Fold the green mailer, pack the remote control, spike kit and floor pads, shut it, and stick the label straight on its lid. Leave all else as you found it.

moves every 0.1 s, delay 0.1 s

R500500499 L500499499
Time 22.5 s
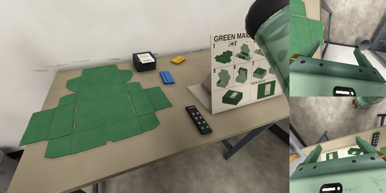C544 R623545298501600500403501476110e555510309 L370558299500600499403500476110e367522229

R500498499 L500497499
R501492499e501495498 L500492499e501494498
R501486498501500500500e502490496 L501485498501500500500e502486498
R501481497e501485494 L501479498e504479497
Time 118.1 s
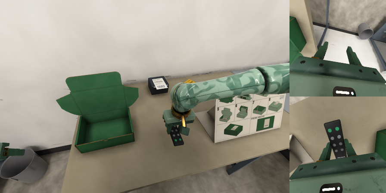C544 R527621321500600500402500483041e595541311 L380613292491593536403499477060e361543206

R444493513
R445494512501498501500
R445494513
R446494513500498500500
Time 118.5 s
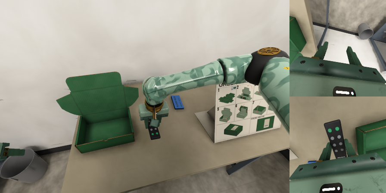C544 R503619326500600500402500480041e572540319 L380614292491593536403499477060e361543206

R447494513500498500500
R449494512501498501500
R452494512
R457495511501499501500
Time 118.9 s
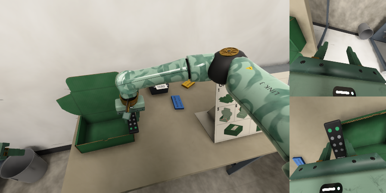C544 R480617332500600499403500477041e549541320 L380614292491593536403499477060e361543206

R474497507
R492499503
hold
hold
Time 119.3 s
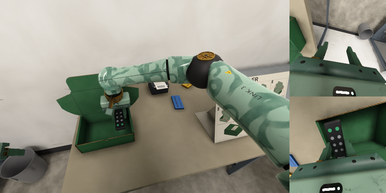C544 R468615334500600500403500476041e537543318 L380614292491593536403499477060e362543206

hold
hold
R500513504
R499526508
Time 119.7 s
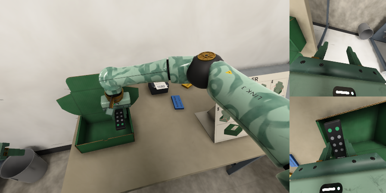C544 R468616335499600500403499476041e538543318 L380614292491593536403499477060e361543206

R499533506
R499535502
R500536500
R500534500
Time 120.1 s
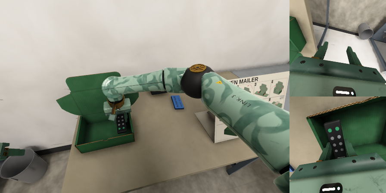C544 R468629337500600499403500477041e535552316 L380614292491593536403499477060e361543206

R500529500
R501522499500500500510
R501512499500500500506
hold
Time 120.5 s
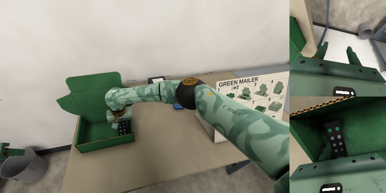C544 R468640337500600500403499476042e532560314 L380614292491593536403499477060e361543206

hold
R500497500
R500489500
R500477500
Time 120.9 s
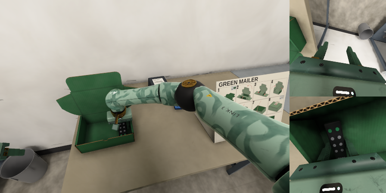C544 R468642337500600500403499476047e532561314 L380614292491593537403499477060e361543206

R500463500
R502454499500500500503e510468508
R510449496e519462509
R523449492500500500505
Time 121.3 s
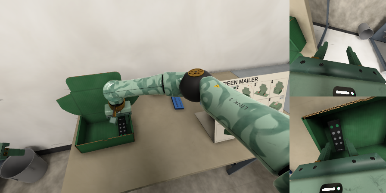C544 R468628337499600500403499476048e535552317 L380614292491593537403499477060e361543206

R540465486
R554482482499500500504
R560494480
R559498480
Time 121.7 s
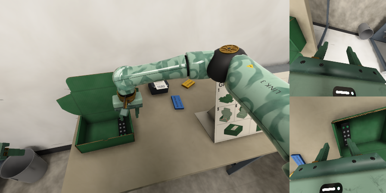C544 R483613332498600501403499476057e554539320 L380614292491593537403500477060e361543206

R552500481
R541500485
R524501491
R508501497499500499503
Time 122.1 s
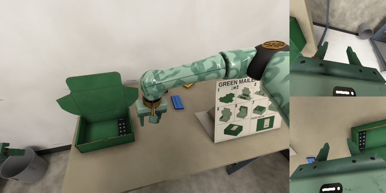C544 R505612324498600501403498476057e575536318 L379614292491593537403500477060e361543206

hold
hold
hold
hold
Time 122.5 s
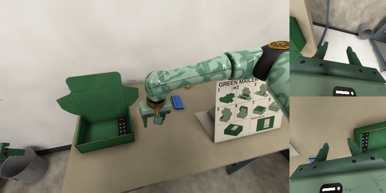C544 R507613324499600500403499476060e577536317 L380614292491593537403499477060e361543206

hold
B500500501
B500495507
B499487519
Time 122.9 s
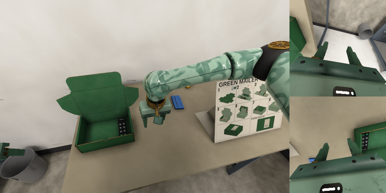C544 R507613324499600500403499476060e577536317 L380614292491593537403499477060e361543206

B498478532
B498469544
B498462555
B498456565
